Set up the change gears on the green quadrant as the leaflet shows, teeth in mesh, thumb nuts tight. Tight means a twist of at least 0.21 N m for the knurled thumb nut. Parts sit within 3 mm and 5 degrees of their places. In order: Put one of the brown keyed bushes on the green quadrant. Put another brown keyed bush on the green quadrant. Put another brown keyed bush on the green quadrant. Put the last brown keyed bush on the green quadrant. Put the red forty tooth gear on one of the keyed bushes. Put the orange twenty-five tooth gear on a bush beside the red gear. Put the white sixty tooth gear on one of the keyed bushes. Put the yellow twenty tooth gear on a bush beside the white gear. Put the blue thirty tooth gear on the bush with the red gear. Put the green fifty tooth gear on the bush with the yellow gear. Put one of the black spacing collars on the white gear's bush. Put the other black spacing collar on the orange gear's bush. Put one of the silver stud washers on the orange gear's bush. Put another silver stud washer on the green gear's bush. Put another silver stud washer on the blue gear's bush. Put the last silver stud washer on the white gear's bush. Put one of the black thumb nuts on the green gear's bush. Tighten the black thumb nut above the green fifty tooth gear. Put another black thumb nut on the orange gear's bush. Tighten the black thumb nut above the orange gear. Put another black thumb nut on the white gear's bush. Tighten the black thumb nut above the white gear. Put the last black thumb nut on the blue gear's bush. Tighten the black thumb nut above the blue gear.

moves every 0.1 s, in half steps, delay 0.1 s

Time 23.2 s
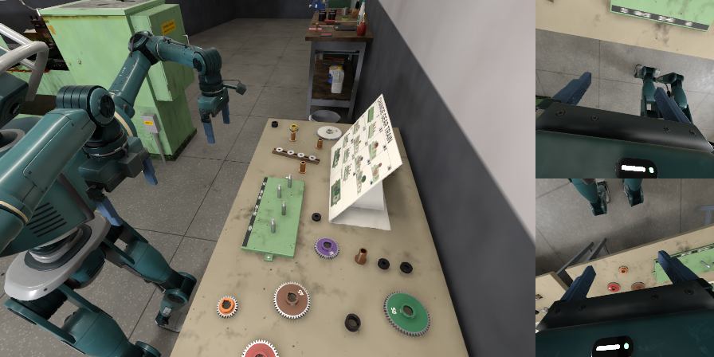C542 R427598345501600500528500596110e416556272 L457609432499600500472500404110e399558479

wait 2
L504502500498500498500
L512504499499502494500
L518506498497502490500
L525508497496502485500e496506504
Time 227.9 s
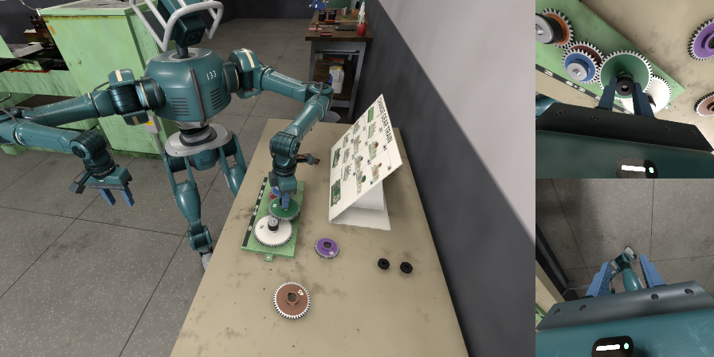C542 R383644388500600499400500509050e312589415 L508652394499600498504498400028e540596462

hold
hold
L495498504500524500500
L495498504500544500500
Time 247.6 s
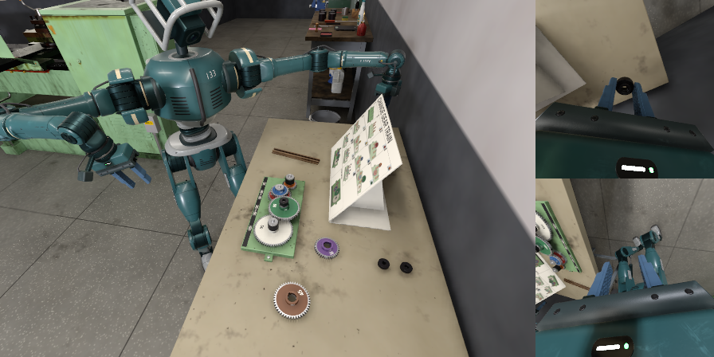C542 R409626393540589520409542496046e318584407 L618634514499600497583503556028e549590542

R624492517517484435500 L398470486486552520500
R625490516513484433500 L385490481481558521500
R622488516512486431500 L381496473477558522500
R619488516512490431500 L381498463474554522500e469514543
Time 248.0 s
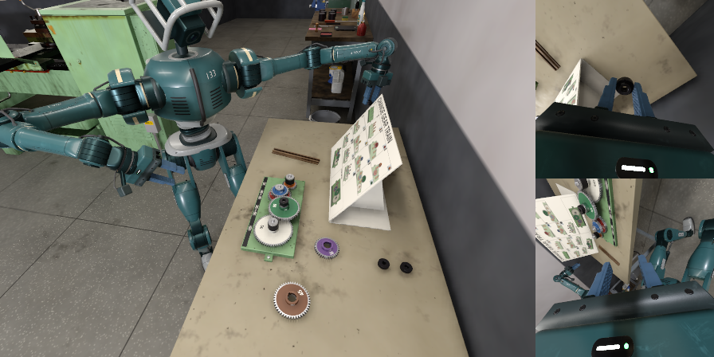C542 R437623397573557537441580493046e327587398 L597627510484598490596518520028e542591554

R617488512510494433500 L383500456473550524500e472502535
R607488510509498437500 L389500448473546524500e478486530
R593490509507500444500 L391498441472540522500
R563496506506500461500 L395496435470536521500
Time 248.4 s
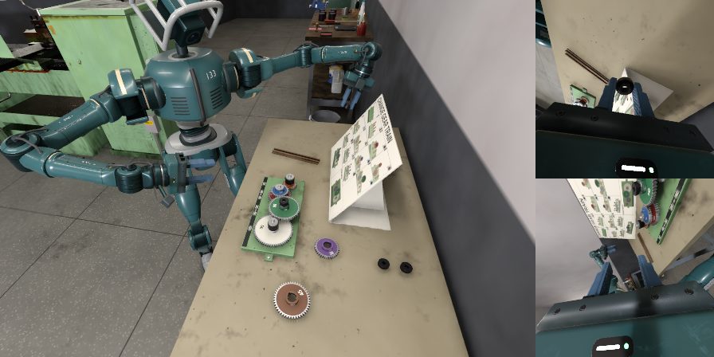C542 R461620399588515544485599498046e341605390 L572627500464591481593532481028e537591561

R535498504503500476500 L399494429469532522500
R515500503 L402496424469528522500
R506500500500502497500 L406496420470524521500
R501500502 L409496417470522521500e512506484
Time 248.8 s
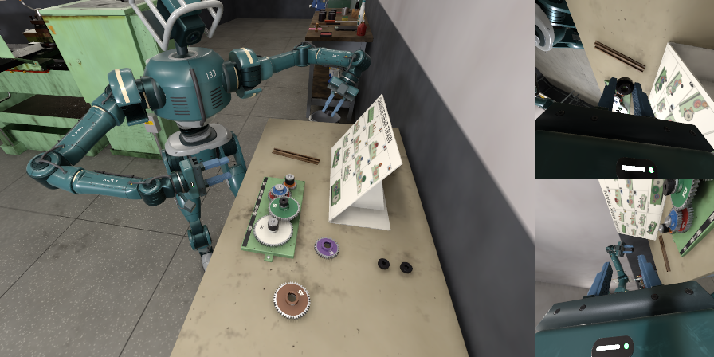C542 R468619400590500545500600499046e346612390 L550626485446580472580537453028e537591560

L412494414470518521500e519508476
L415492412472516519500e523504469
L418494409473514521500e528500462
L420494408473512521500
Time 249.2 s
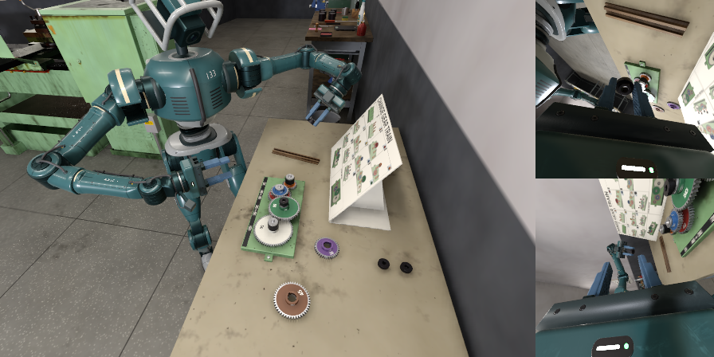C542 R468619400590500544500600499046e345612390 L532624466432565465567536435028e542592554

L420494408473510521500
L421494409473508521500
L423494408473508521500
L423494408472506519500
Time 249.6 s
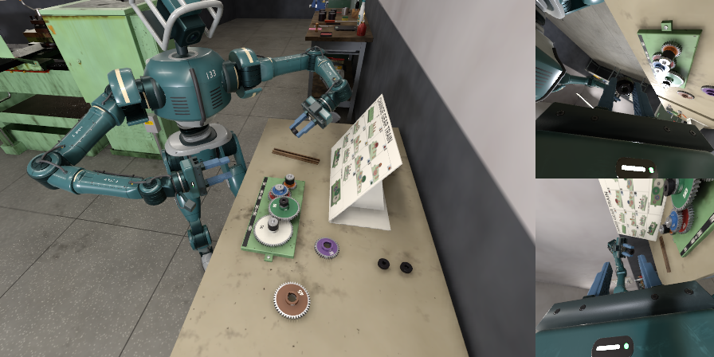C542 R468619400590500544500600499046e345612390 L515623447421546460557531423028e550591540

L423494408472506519500
L423494411472506519500
L421494412470504518500
L420494414469502516500e514518406
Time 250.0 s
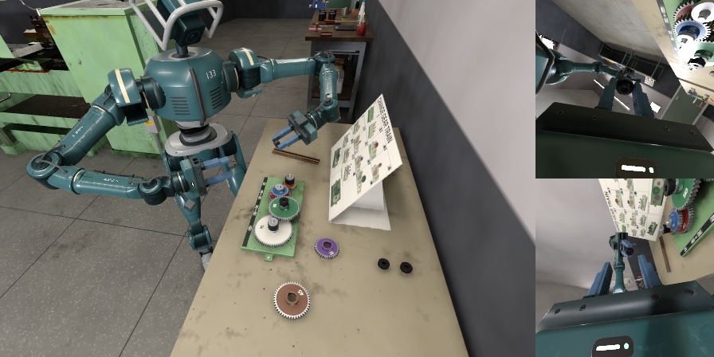C542 R468619400590500544500600499046e345612390 L498621427414527457549520415028e555593521

L419494416469502516500e506526400
L423494424469502516500
L431496433472500514500
L451498453479500510500
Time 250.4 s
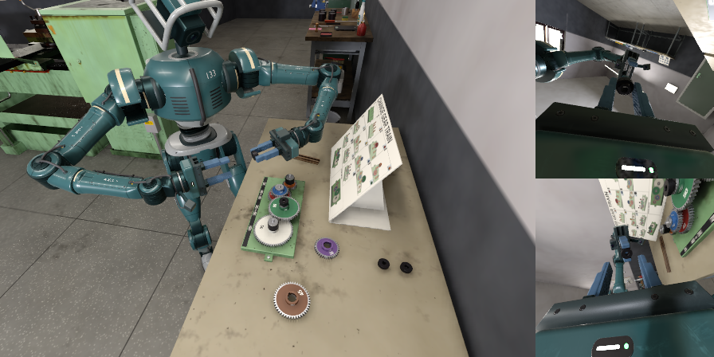C542 R468619400590500544500600499046e345612390 L482620410411507455545505411028e555601501

L471500470488500508500
R500500500 L487500485495498504500
L496500495498498501500
hold
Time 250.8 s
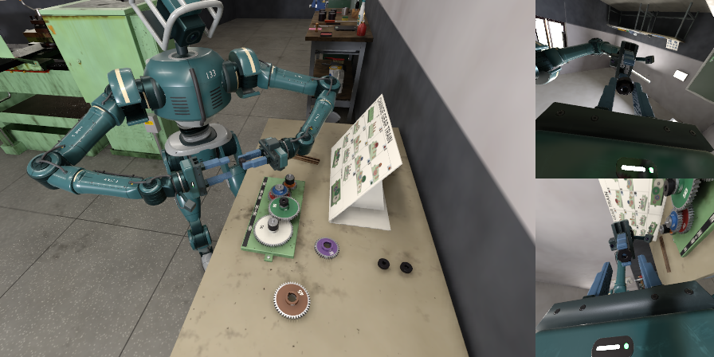C542 R468619400590500544500600499046e345612390 L476619404411500455545500411028e554604496

hold
hold
R511500506
R520498514
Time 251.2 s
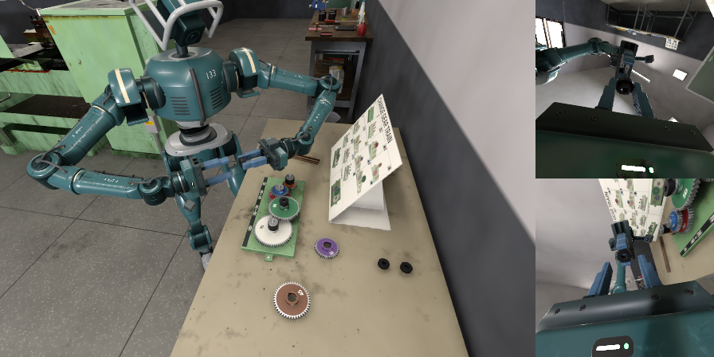C542 R469619400590500544500600499046e346612390 L476619404411500455545500411028e554604497

R525498513
R525498513
R525500513
R525500513
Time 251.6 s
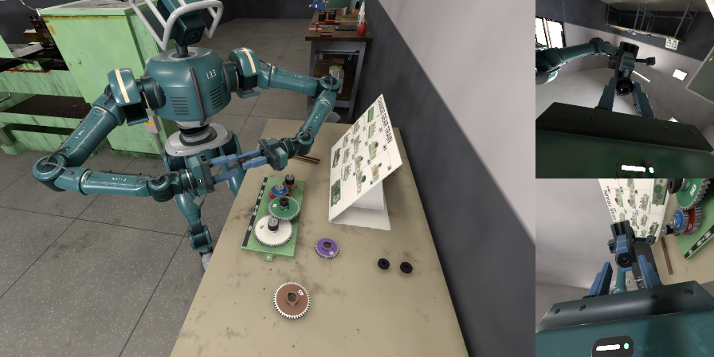C542 R474619404590500544500600499046e351613388 L476620404411500455545500411028e554604497

R521500509
R515500508
R510500505
hold
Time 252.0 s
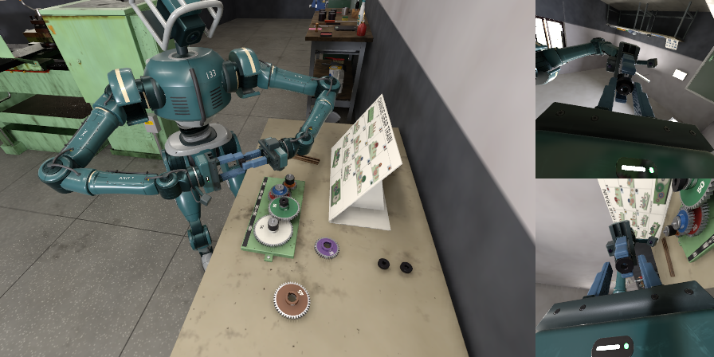C542 R478619405590500544500600499046e354613388 L476620404411500455545500411028e554604497

hold
R500500500500500500460
R500500500500500500460
R500500500500500500460
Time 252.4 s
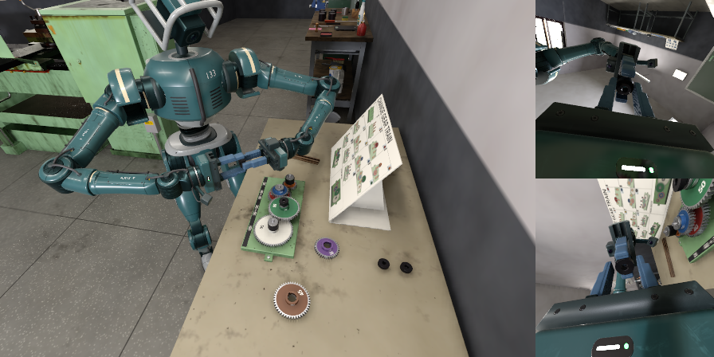C542 R478619405590500544500600499031e354613388 L476619404411500455545500411028e554604497

hold
hold
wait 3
L500500500500500500518
hold
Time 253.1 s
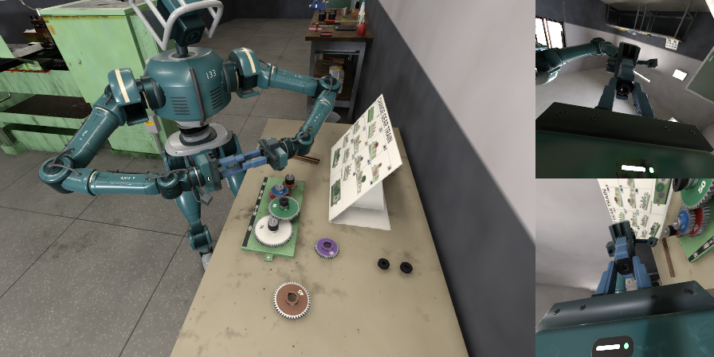C542 R478619405590500544500600499028e354613388 L476620404411500455545500411029e554604497

hold
hold
hold
hold
R481502490497500505500 L516500510
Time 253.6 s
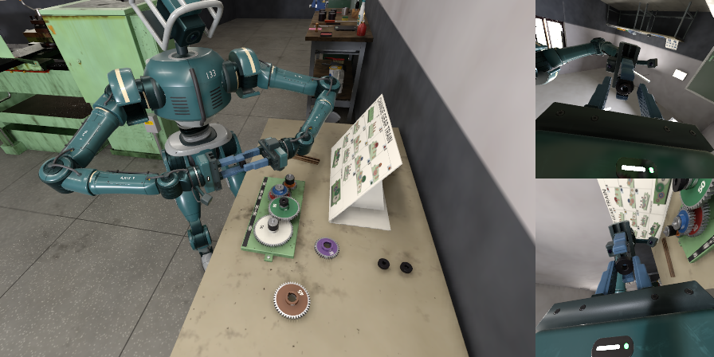C542 R478619405590500544500600499028e354613388 L476619404411500455545500411046e554604497

R463508482492500515500 L535502520502500499500
R457522481482498537500e469422492 L555506527505500490500
R459534483472498556500e487396488 L567512532509500479500
R459538480468500567500e499390487 L573524535520500459500
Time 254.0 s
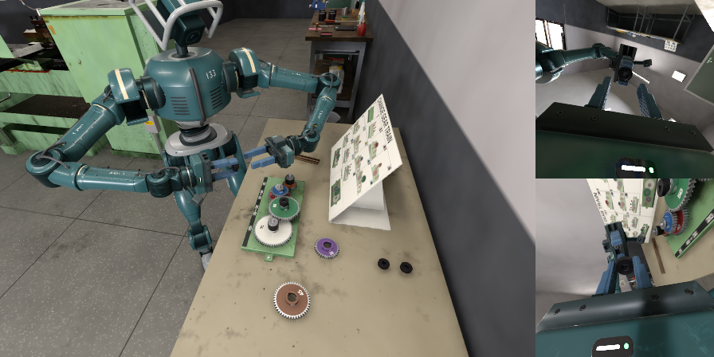C542 R471622402587522544481598489028e349598386 L485620409411505455545500411046e556600505

R458538479465500570500e515390493 L572536538530502440500
R455538476464500571500e536388495 L575540538533502431500
R454538474465500573500 L579540540535500430500
R451536474465502573500 L582538540535500430500
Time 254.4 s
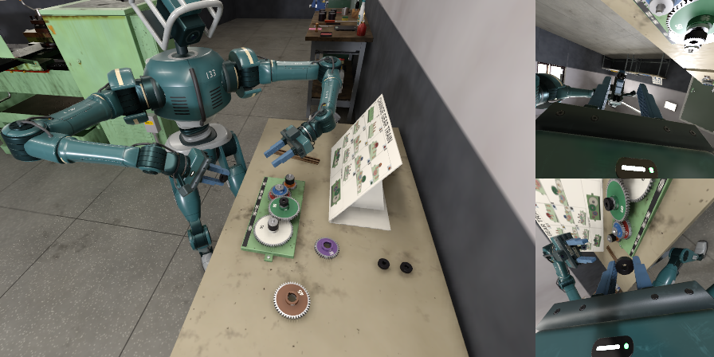C542 R461631397562572531436569467028e355575385 L501628417423551462544499410046e556586512

R451530474464500571500 L585536540535500430500e496452495
R452526475467500566500 L586534542536500429500e495454485
R458520479470500557500 L585528543535500430500e493456477
R470514487479500542500 L579524540533500434500e495466476
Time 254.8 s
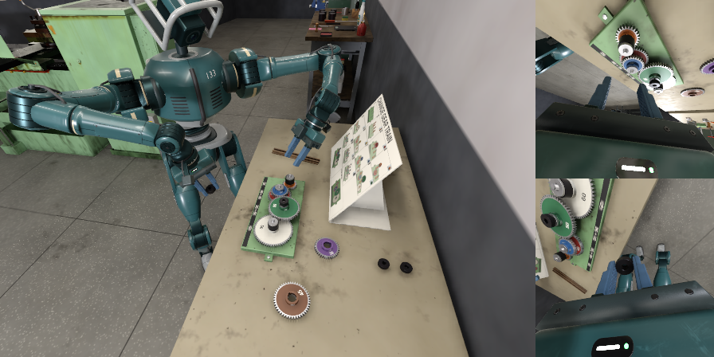C542 R450637392517598508412519457028e372559388 L520636427461590480545500411046e555577510

R483508493488500526500 L569518533528502444500e495474473
R493504498 L547514523520502459500e495480476
L527508513513500475500
L511502506506500489500
